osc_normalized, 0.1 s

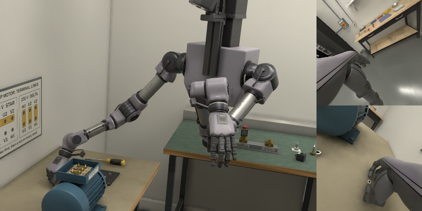R 455 -564 -3, 1 0 -100, 100 10 1, 11, tips 15 28 108, 23 65 109, 5 43 74, -11 40 66, -27 37 59. L 564 263 422, 0 0 -100, -80 -61 0, 96, tips 15 12 123, 26 -105 124, 5 -106 125, -16 -106 122, -40 -102 103. Base. Camera 1650 746 883, -81 -53 -26, -56 83 7

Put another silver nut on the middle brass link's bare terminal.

[0.000, 0.000, 0.000, 0.000, 0.000, 0.000, 0.93, 0.000, 0.009, -0.003, -0.003, -0.009, -0.003, 0.000, 0.000, 0.000, 0.000, 0.000, 0.000, 0.000, 0.000, 0.000, 0.000, 0.000, 0.000, 0.000, 0.000, 0.000, -1.00, 0.000, 0.000, 0.000, 0.000, 0.000, 0.000, 0.000, 0.000, 0.000, 0.000, 0.000, 0.000, 0.000, 0.000, 0.000, 0.000, 0.000, 0.000]
